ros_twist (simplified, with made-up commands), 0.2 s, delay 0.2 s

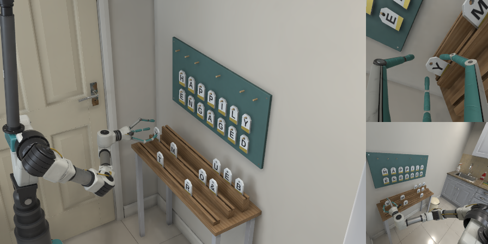R 767 195 132, 99 4 -12, -12 0 -99, 81, tips 0 -47 199, 41 23 199, -40 24 200. Base. Camera -220 -1791 1536, 44 73 -52, 86 -51 1

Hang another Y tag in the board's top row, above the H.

twist: {linear: {x: 0.024, y: 0.000, z: -0.008}, angular: {x: 0.00, y: 0.00, z: 0.00}}
gripper: {position: 0.081}
thumb: {thumb_x: 0.000, thumb_y: 0.000, thumb_z: 0.000}
index: {index_x: 0.000, index_y: 0.000, index_z: 0.000}
middle: {middle_x: 0.000, middle_y: 0.000, middle_z: 0.000}
cmd_vel: {linear: {x: 0.000, y: 0.000}, angular: {z: 0.00}}
